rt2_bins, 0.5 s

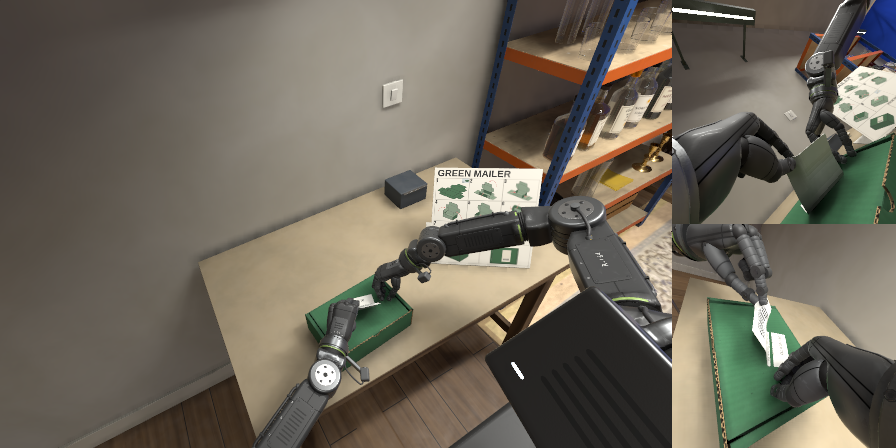R 530 -117 871, -17 19 -97, 70 71 1, 5, tips 13 30 105, 18 48 106, 3 48 105, -10 47 102, -23 50 92. L 514 -16 927, 56 -61 -57, -39 41 -83, 0, tips 13 -34 103, 15 -43 104, 6 -38 53, -8 -37 47, -19 -35 43. Base. Camera 73 224 1672, 66 -31 -68, -49 -87 -8

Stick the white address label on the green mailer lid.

0 128 128 127 128 128 128 239 128 128 128 128 128 128 128 128 128 128 129 128 128 128 128 128 128 132 128 128 128 255 128 127 127 128 128 128 128 128 128 128 128 128 128 128 128 128 128 128
